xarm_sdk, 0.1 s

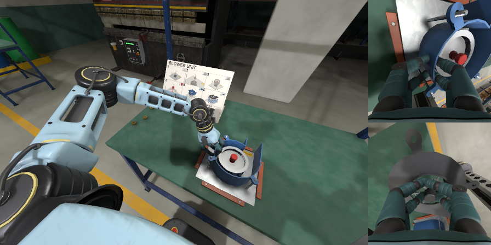R 305 -478 178, 0 0 -100, -93 35 0, 0, tips 19 -10 127, 19 -2 121, -19 18 131, -19 -17 131. L 440 45 75, 0 -43 -90, 2 -90 43, 0, tips 18 6 130, 19 -7 129, -19 -7 129, -19 6 130. Base. Head 27 46. Camera 125 35 550, 62 32 -72, 45 -89 0
right.set_servo_cartesian([305.4, -478.2, 178.3, 179.8, -0.1, -110.8])
right.set_gripper_position(0)
right.move_thumb(19.0, -9.6, 126.8)
right.move_index(18.6, -1.7, 121.5)
right.move_middle(-18.6, 17.9, 130.9)
right.move_ring(-18.6, -16.6, 130.5)
left.set_servo_cartesian([439.8, 45.3, 75.2, 154.7, 0.3, 1.2])
left.set_gripper_position(0)
left.move_thumb(18.5, 6.3, 129.9)
left.move_index(18.6, -7.1, 129.4)
left.move_middle(-18.6, -7.4, 129.4)
left.move_ring(-18.6, 6.2, 130.3)
base.move(0.0, 0.0, 0.0)
head.move(27.0, 45.8)

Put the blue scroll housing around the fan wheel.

right.set_servo_cartesian([305.1, -478.0, 179.0, 179.9, 0.1, -110.8])
right.move_thumb(18.9, 10.4, 115.0)
right.move_index(18.6, -22.4, 106.2)
right.move_middle(-18.6, -27.1, 97.9)
right.move_ring(-18.6, 26.4, 97.5)
left.set_servo_cartesian([439.2, 45.6, 70.1, 154.8, 0.4, 1.2])
left.move_thumb(18.5, -9.2, 120.9)
left.move_index(18.1, 14.4, 115.4)
left.move_middle(-19.1, 14.6, 115.5)
left.move_ring(-18.6, -18.3, 113.3)
base.move(0.1, 0.0, 0.0)
